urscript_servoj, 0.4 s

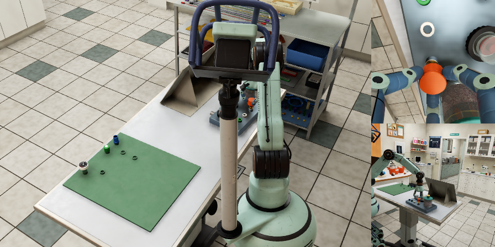R joints 32 28 91 4 55 -22, 444 -284 98, -1 0 -100, 98 -22 -1, 30, tips 0 -23 146, 19 11 146, -21 11 146. Torso joints 282. Base. Camera -721 733 1225, 67 -37 -64, -49 -87 0
servoj([0.5619, 0.4973, 1.5805, 0.0774, 0.9624, -0.3805])
rq_move(202)
set_thumb([0.000, -0.023, 0.146])
set_index([0.019, 0.011, 0.146])
set_middle([-0.021, 0.011, 0.146])
set_torso([0.282])
set_base([0.000, 0.000, 0.0000])

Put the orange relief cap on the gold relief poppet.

servoj([0.5611, 0.5017, 1.6001, 0.0787, 0.9383, -0.3819])
rq_move(228)
set_thumb([0.000, -0.012, 0.142])
set_index([0.005, 0.002, 0.139])
set_middle([-0.007, 0.004, 0.140])
set_base([0.000, 0.000, 0.0001])
